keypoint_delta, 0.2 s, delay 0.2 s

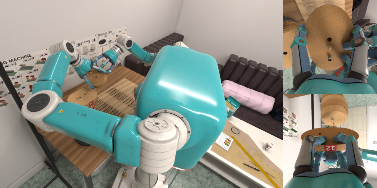R -167 453 690, -57 57 -60, 22 -60 -77, 26, tips 0 -19 122, 21 0 122, 0 21 122, -21 0 122. L -188 472 664, 41 80 44, -10 -44 89, 126, tips 0 72 123, 73 0 123, 0 -70 123, -71 0 123. Base. Camera 917, 9 65 76, 99 -13 0

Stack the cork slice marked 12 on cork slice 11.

R502497502499503505501497496t500497500i503500500m500503500r497500500 L500500500503509484499493516t500454501i430500494m500569491r569500492 B500500500
